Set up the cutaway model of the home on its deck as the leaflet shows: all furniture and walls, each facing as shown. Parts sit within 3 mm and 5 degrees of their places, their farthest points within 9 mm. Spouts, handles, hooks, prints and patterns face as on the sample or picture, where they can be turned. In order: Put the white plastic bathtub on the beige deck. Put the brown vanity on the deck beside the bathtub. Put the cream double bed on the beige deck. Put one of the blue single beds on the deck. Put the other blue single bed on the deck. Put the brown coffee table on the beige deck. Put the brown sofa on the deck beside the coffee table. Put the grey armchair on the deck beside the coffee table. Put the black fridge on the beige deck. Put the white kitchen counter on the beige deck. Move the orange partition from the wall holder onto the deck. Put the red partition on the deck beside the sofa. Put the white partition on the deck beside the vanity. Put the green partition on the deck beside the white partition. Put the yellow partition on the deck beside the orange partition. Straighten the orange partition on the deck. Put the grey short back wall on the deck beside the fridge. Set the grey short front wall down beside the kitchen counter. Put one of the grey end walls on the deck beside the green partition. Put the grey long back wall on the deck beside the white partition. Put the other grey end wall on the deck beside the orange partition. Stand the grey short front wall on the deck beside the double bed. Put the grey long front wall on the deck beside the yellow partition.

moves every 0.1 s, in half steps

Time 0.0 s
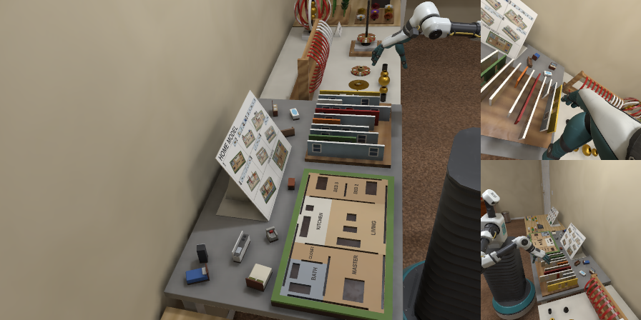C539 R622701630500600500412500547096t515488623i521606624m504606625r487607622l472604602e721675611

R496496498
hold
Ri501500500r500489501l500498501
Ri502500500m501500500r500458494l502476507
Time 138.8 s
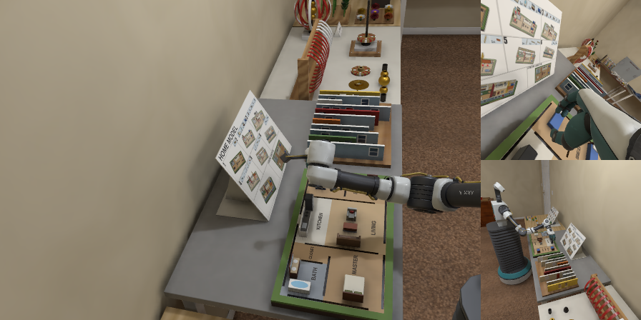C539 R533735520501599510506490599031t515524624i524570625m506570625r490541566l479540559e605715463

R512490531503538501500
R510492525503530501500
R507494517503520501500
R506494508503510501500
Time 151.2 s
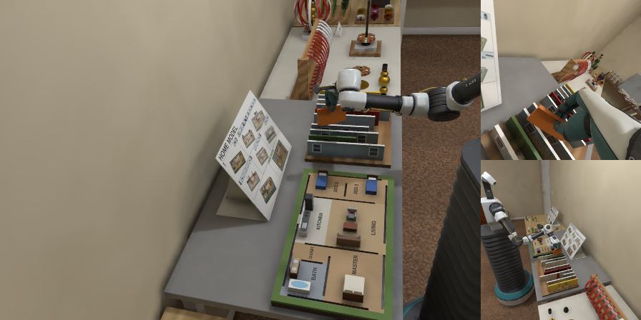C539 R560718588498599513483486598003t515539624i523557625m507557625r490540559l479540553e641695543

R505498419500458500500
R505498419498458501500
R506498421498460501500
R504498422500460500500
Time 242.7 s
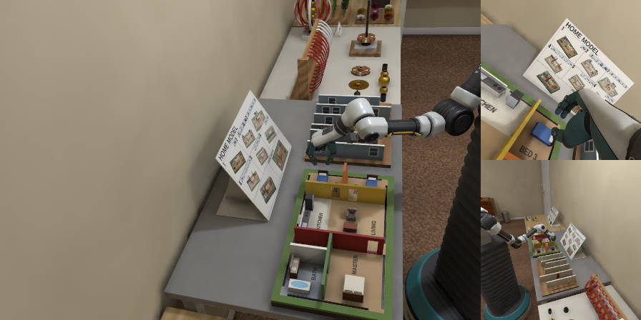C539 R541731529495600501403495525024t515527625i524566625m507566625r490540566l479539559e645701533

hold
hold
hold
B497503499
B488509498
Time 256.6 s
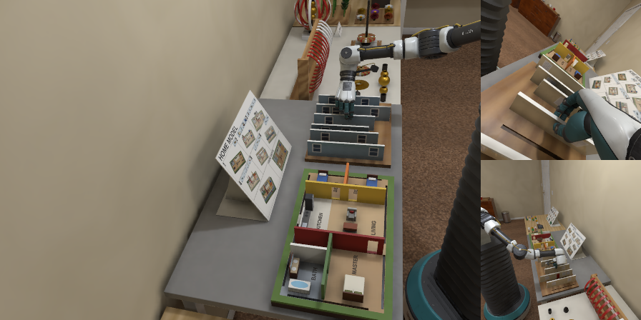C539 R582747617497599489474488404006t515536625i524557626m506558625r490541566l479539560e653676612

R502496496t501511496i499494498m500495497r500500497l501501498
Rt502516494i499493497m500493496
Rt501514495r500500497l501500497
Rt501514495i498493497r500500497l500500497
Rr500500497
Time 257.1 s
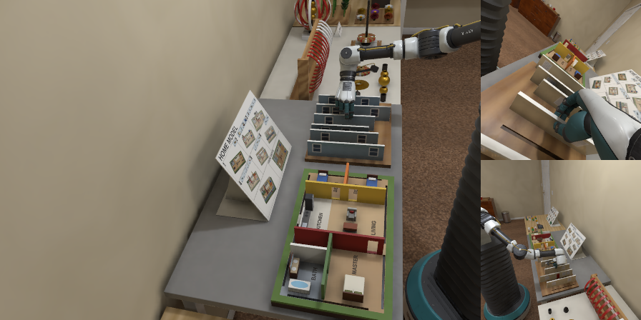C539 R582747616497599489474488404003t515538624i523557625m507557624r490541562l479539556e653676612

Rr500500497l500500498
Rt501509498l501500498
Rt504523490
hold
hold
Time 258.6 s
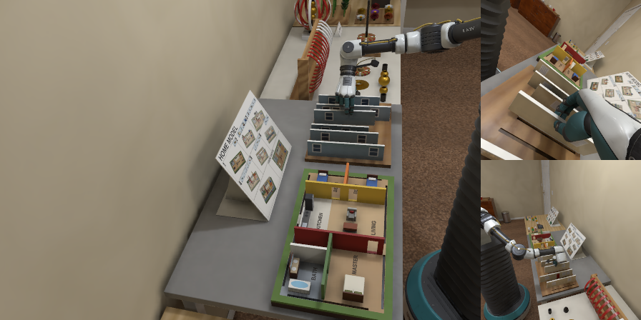C539 R582739616497599489474488404003t515541623i524558626m507558625r490540559l479540554e657671617

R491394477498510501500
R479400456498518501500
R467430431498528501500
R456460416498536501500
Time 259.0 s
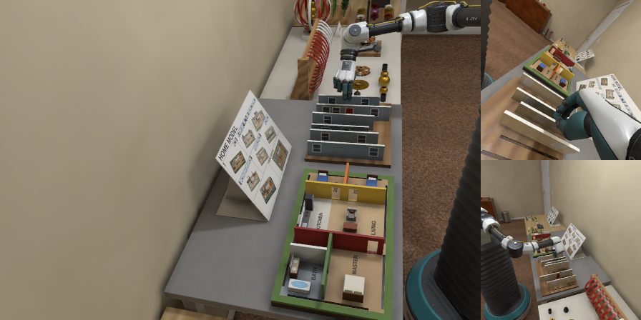C539 R578720609495599489463488408000t516549620i524555625m506554623r490540559l479540554e662656625

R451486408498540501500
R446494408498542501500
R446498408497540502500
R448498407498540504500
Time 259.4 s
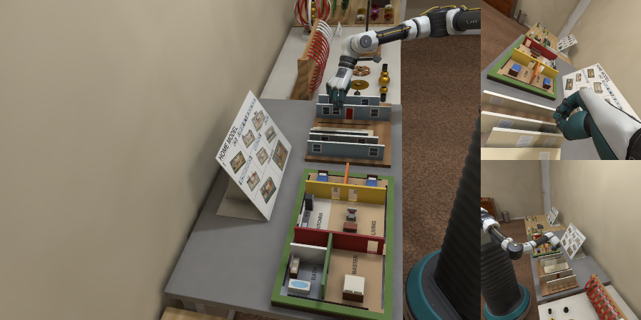C539 R567718591492599490439487421000t516549620i524555625m506554623r490540559l479540554e662664623

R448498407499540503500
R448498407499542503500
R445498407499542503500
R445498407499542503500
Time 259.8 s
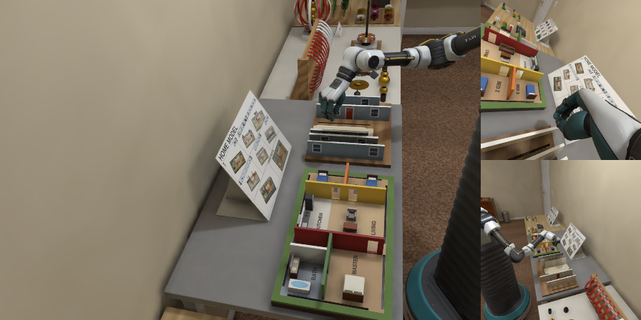C539 R556718573488599491420485442000t516549620i524555625m506554623r490540559l479540554e658687605

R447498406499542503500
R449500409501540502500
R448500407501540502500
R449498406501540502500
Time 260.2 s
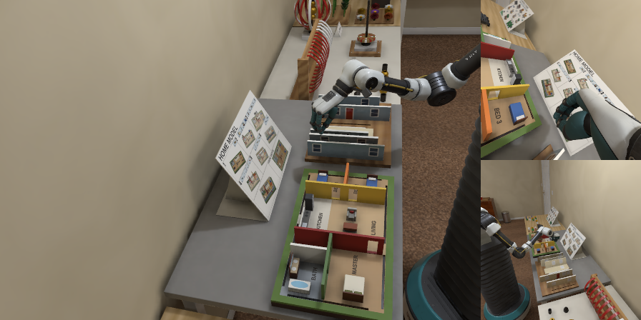C539 R545718554485599494407484467000t516549620i524555625m506554623r490540559l479540554e649702572

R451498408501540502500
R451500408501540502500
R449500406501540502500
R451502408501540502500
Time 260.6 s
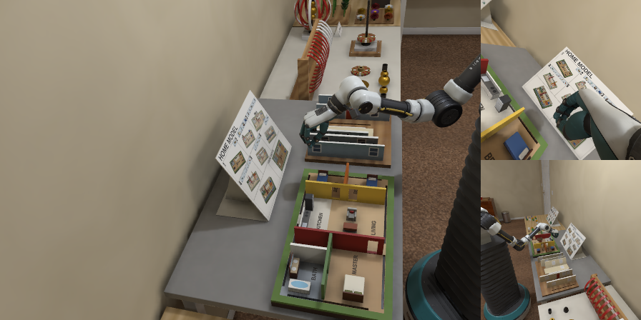C539 R534718536483599498402483495000t516549620i524555625m506554623r490540559l479540554e641701543

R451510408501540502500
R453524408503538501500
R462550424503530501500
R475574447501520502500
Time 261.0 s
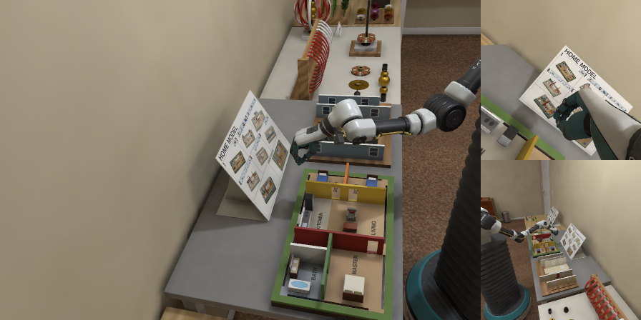C539 R524723519483598504404482520000t516549620i524555625m506554623r490540559l479540554e634691526

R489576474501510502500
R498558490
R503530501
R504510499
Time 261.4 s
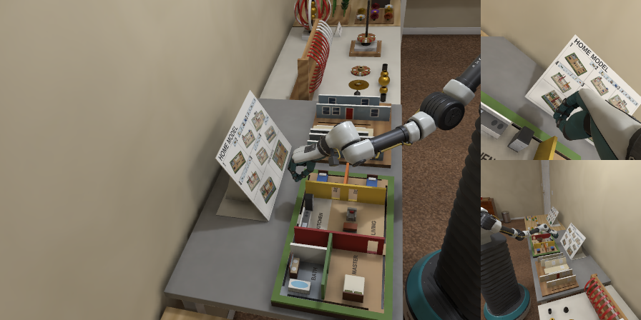C539 R522736516482598505405482524000t516549620i524555625m506554623r490540559l479540554e632688525

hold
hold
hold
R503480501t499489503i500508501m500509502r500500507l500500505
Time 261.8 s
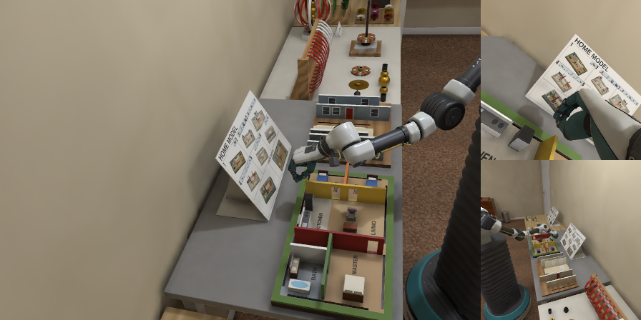C539 R522736516482598505405482524000t516549620i524555625m506554623r490540559l479540554e632688524

R508466504500498500500t499475504i501514500m500515502
R526462521499488498500i500513501r499501504l500500504
R546470539501474497500r500500501l500500502
R558482552501466497500i499502500
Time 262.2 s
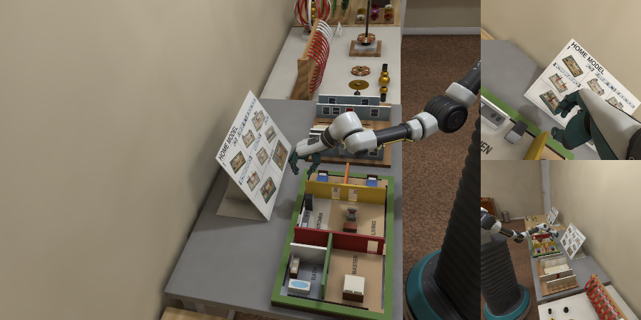C539 R526730520483598503403483516028t515526624i524569626m506568625r490541566l479539559e637694527

R563494556499464496500m500501500
R562502554499464496500
R556504549501464497500
R546504539501470497500
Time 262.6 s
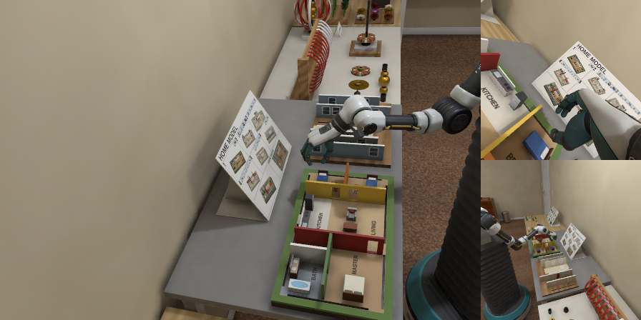C539 R539731531485599499402485491030t515524624i523569625m506569625r491540566l479539560e647704540

R534500528501480497500
R518498512501490497500
hold
hold
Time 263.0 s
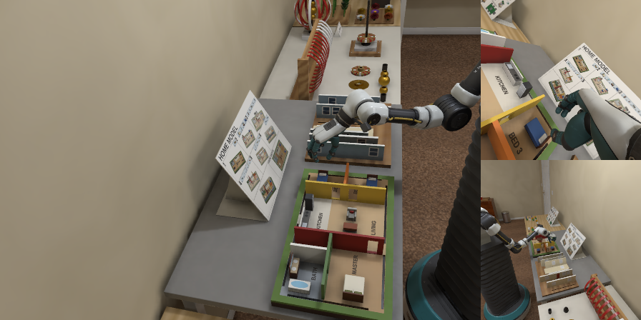C539 R543731534486599498403486481030t515524624i523569625m506569625r491540566l479539560e650706546

R502496499
hold
B499497500
B494490500
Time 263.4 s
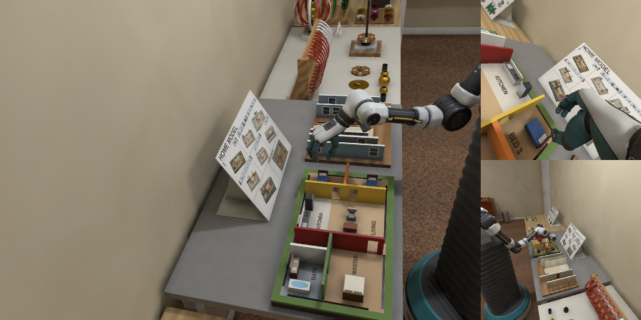C539 R543731535487599498403487482030t515524624i523569625m506569625r491540566l479539560e650706546

B489482500
B485477500
B486478500
B490485500
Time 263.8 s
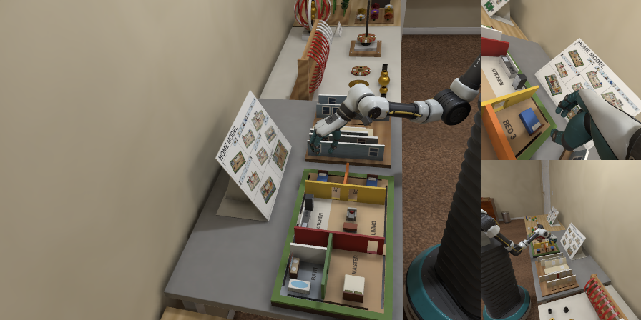C539 R546731545487599498403486482030t515524624i523569625m506569625r491540566l479539560e653706556

hold
hold
hold
hold
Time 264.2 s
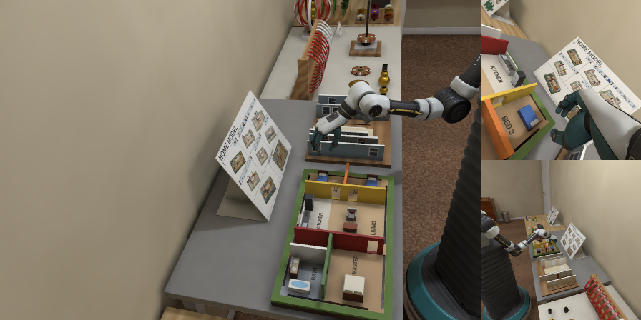C539 R547731545487599498403486482030t515524624i523569625m506569625r491540566l479539560e653706556

hold
R504496509498500501500
hold
hold
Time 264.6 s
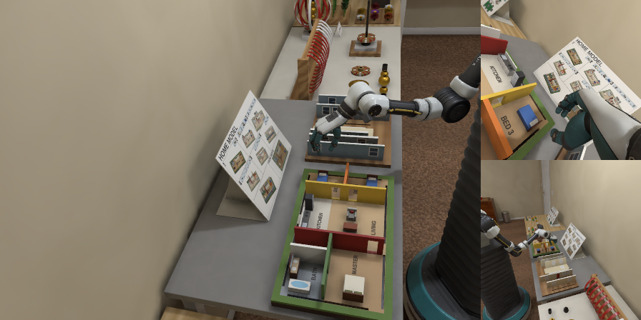C539 R547731546486599497403486482030t515524624i523569625m506569625r491540566l479539560e654706558

hold
hold
R514498510500492500500
R530500526502484499500
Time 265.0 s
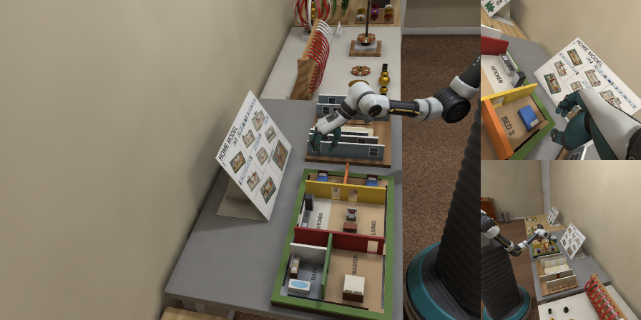C539 R547731546486599497403486480030t515524624i523569625m506569625r491540566l479539560e654706558

R547502543501474497500
R558502552501466497500
R564502558502460496500
R567504558501458494500
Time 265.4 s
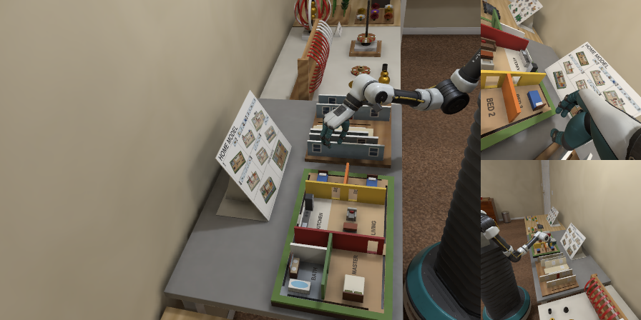C539 R558732556489599496410488459030t515524624i523569625m506569625r491540566l479539560e661708576

R567504558501458494500
R569504557502458496500
R566502557502460496500
R566502557502460496500
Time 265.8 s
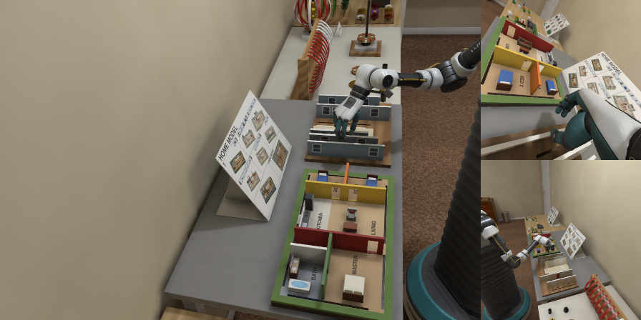C539 R572734568493600495425491435030t515524624i523569625m506569625r491540566l479539560e669701602

R567504558502460496500
R567504558502458496500
R565504559502458496500
R565504559505460497500
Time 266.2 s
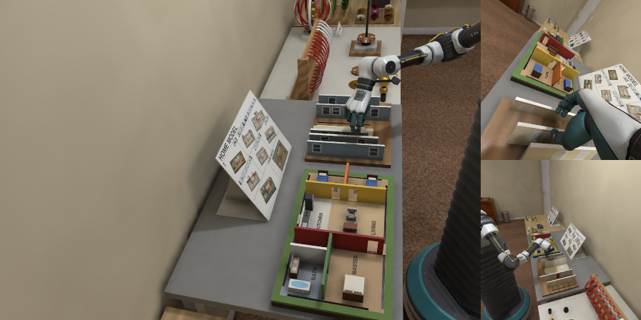C539 R585735580497600496447494415030t515524624i523569625m506569625r491540566l479539560e674683625

R564504558505460497500
R566504557503460498500
R566508557503460498500
R566518557503460498500
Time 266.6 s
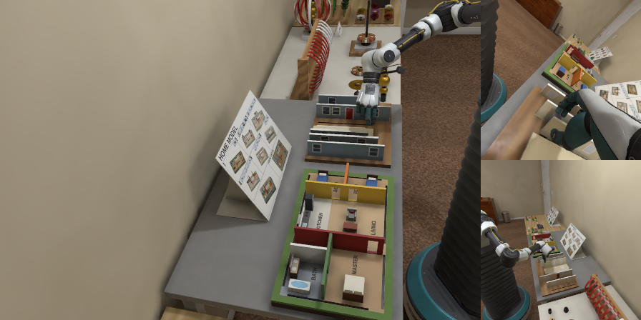C539 R599737592499600498473498404030t515524624i523569625m506569625r491540566l479539560e674658638

R556542549503464498500
R547564540503472498500
R530568523502482499500
R514554510
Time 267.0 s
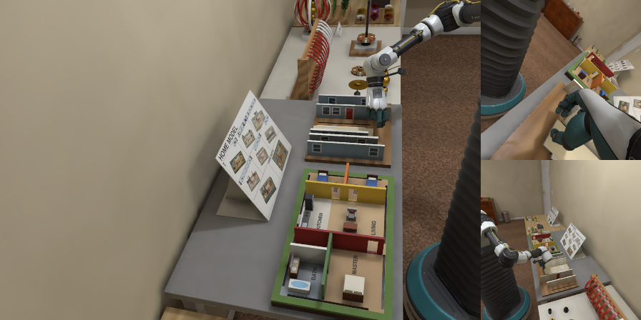C539 R609748601500600500493500400030t515524624i523569625m506569625r491540566l479539560e677663637

R503530501
hold
hold
hold
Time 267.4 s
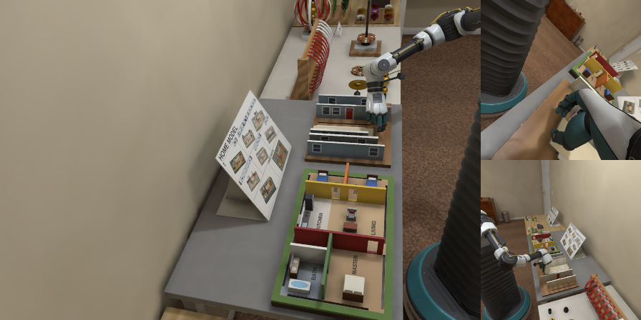C539 R609752601500600500494500400030t515524624i523569625m506569625r491540566l479539560e678670634

R500516500502498499500
R500534500502496499500
R499536498
R499526498
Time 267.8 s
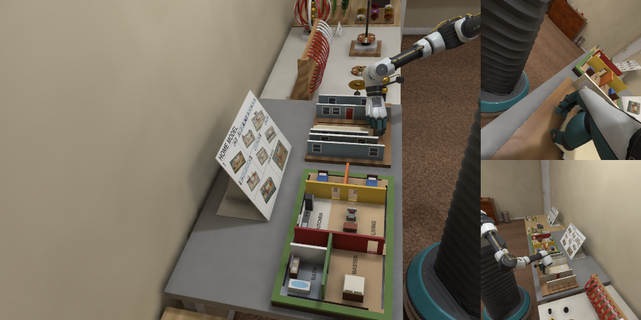C539 R609758602500600500495500400030t515524624i523569625m506569625r491540566l479539560e679677630

R494514499
R488504501
R482498503
R476496504
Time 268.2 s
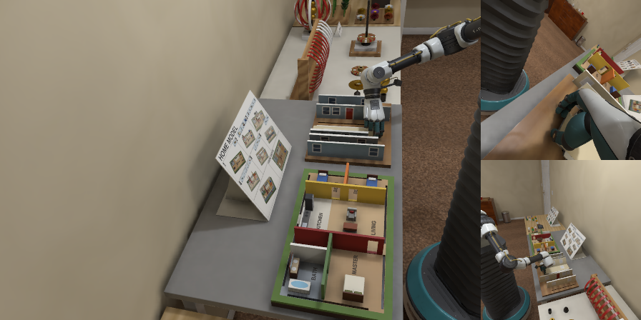C539 R607760602500600500495500400030t515524624i523569625m506569625r491540566l479539560e678681627

R470498506
R464498508
R460496508
R455496509t499500501
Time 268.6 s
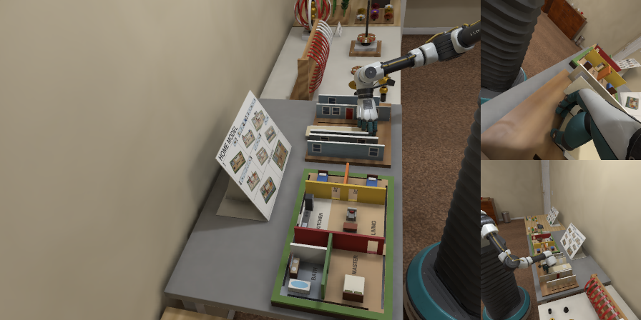C539 R600760604500600500495500400030t516524624i523569625m506569625r491540566l479539560e672686622

R454498510
R452498511
R454496510t499501500
R455498509
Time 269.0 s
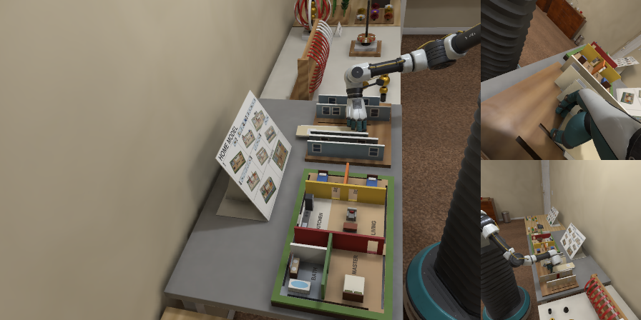C539 R590760607501600500495500400030t515524625i523569625m506569625r491540566l479539560e661689614

R458498510
R461498507
R467498508
R475498505t498499499
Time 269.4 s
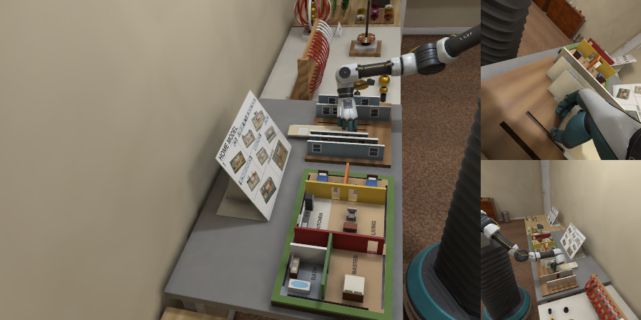C539 R582760609501600500495500400029t516526625i523569625m506569625r491540566l479539560e650688607

R481498504
R488496501t498498500
R496496501
hold
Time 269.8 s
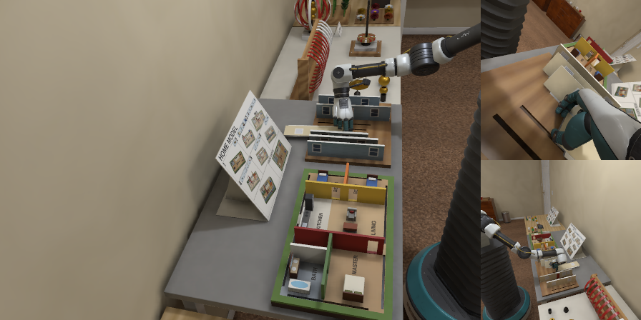C539 R579760610501600500495500400030t514524624i523569625m506569625r491540566l479539560e645686604

hold
Rt501500500
Ri501501500
R505496497t501501500
R509494496
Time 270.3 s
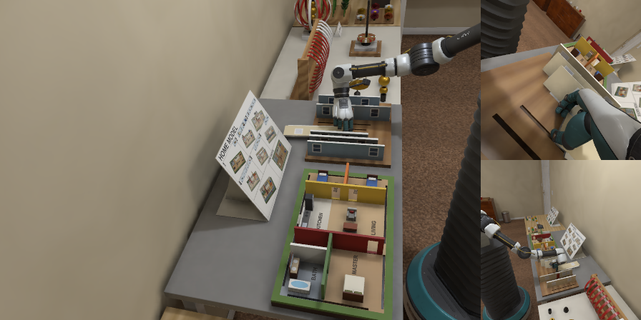C539 R579760610500600500495500400031t515524624i524569625m506569625r491540566l479539560e645686604

R512484496
R512474496
R509462496i499500500
R507458495
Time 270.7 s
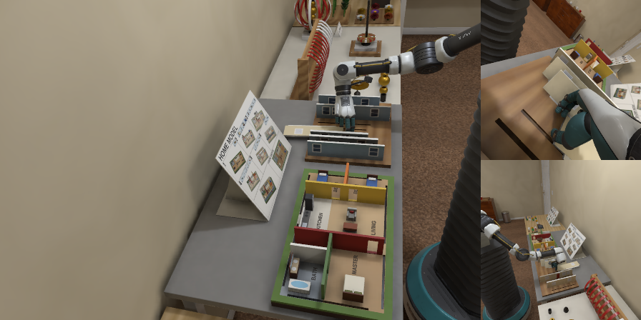C539 R580756609500600501495501400030t515524624i524570625m506569625r491540566l479539560e650687608

R503468498
hold
hold
hold
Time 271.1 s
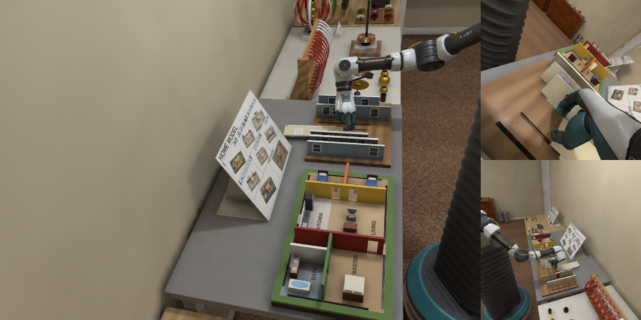C539 R581753609500600501495501400030t515524624i523570625m506569625r491540566l479539560e652686611

hold
R502482499
R503466501
R503448508507504500500
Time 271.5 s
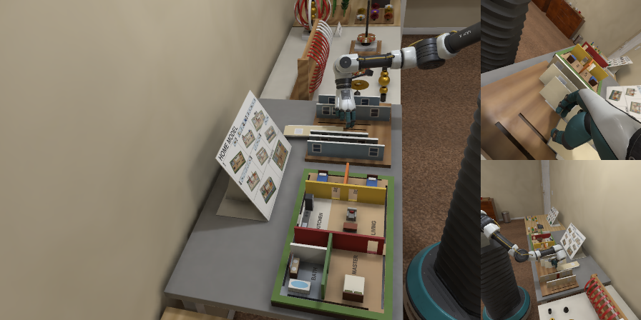C539 R581749610500600501495501400030t515525624i523570625m506569625r491540566l479539560e653685612

R506438513516508499500
R507436517523512498500
R508446519523514498500
R506460515519512499500
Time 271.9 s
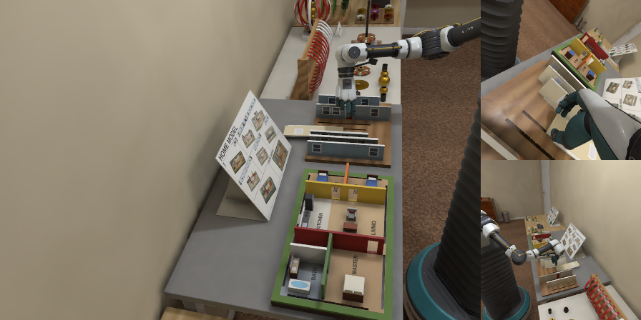C539 R582737614502599516487516402030t515524624i523570625m506569625r491540566l479539560e658681620

R502472510513508498500
R501486504508504497500
hold
hold
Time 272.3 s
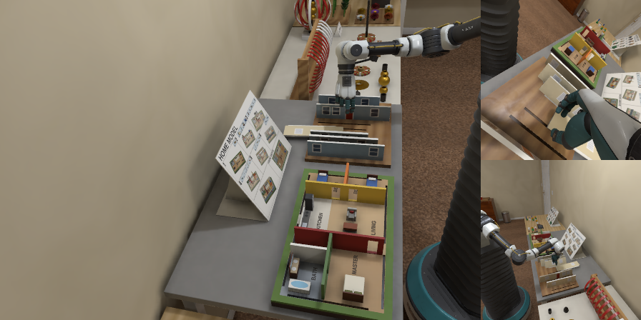C539 R582735615504598520484521403030t515525624i523570625m506569625r491540566l479539560e659679621

R503496498
hold
hold
B502498505
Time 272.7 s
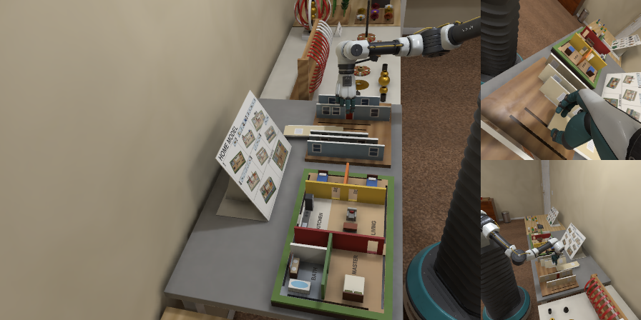C539 R582735615504598520485521403030t515525624i523570625m506569625r491540566l479539560e659679622

B510493518
B520487536
R490502500500500500500 B529481551
B534478560
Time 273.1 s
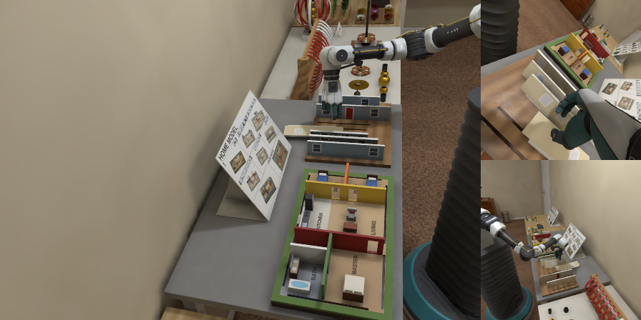C539 R562735604501598520495520402030t515525624i523570625m506569625r491540566l479539560e641680619

R493500497 B535477562
B531480555
B523485540
B512493522
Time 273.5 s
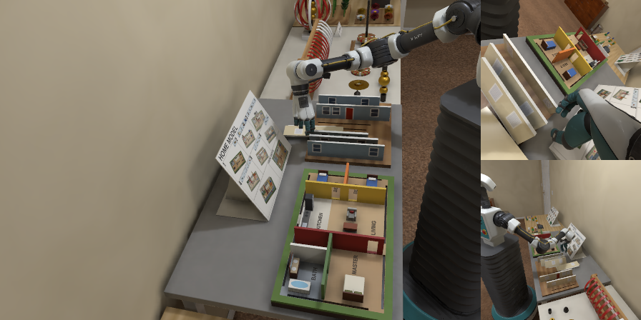C539 R535736587499598521510521403030t515525624i523570625m506569625r491540566l479539560e612679614

hold
hold
hold
hold
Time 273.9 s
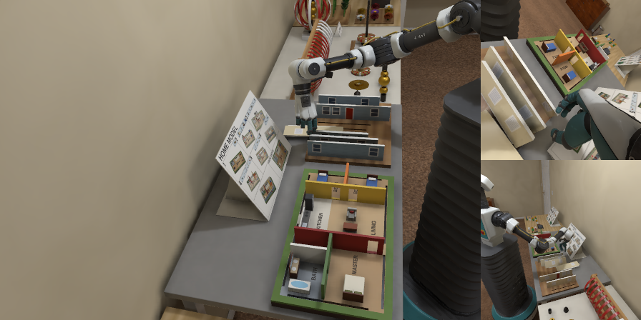C539 R538734586498598521510521403030t515525624i523570625m506569625r491540566l479539560e611679613

hold
hold
hold
hold
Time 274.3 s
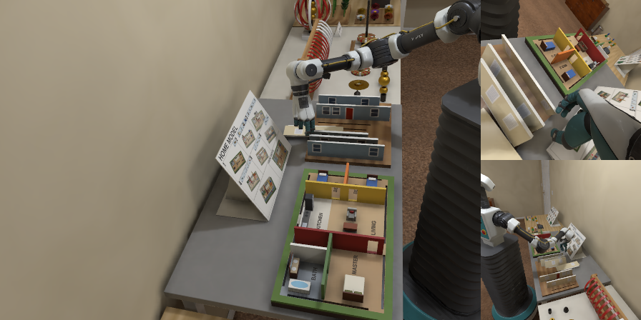C539 R536735586498598520510521403030t515525624i523570625m506569625r491540566l479539560e610679612

hold
hold
R492502498506504501500
R477508499513508501500
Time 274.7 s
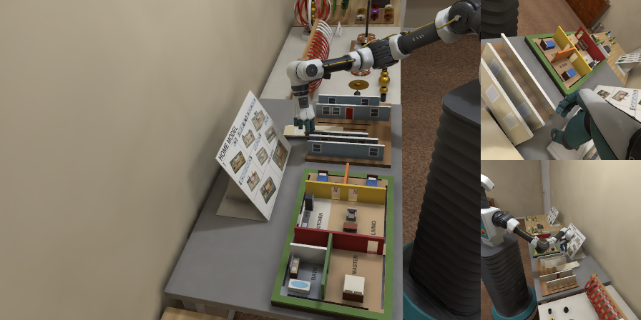C539 R535736586498597523508523403030t515525624i523570625m506569625r491540566l479539560e610680611

R466516500520512501500
R462520505527516501500
R468524510533518502500
R478524518534518500500
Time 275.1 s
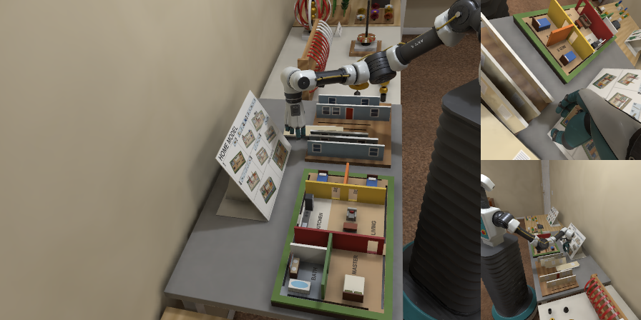C539 R528741589502591541498541409030t515525624i523570625m506569625r491540566l479539560e604686598

R489524527534520500500
R501524533535520498500
R514528541534520496500
R523532547534518496500
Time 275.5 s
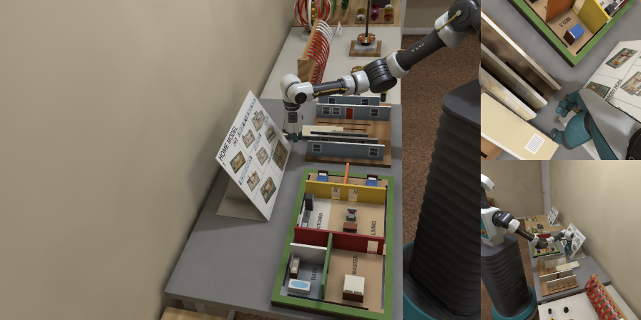C539 R529746597511579560487561422030t515525624i523570625m506569625r491540566l479539560e602689588

R533546550531516496500
R535558547527514496500
R526556531518510497500
R516544516
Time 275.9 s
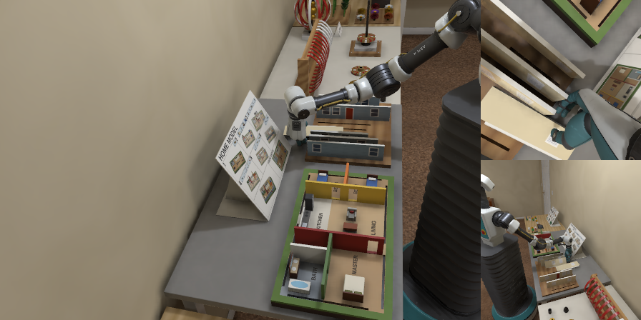C539 R535757605519569570482573434030t515525624i523570625m506569625r491540566l479539560e604692585

R507522503
R504506499
hold
hold
hold
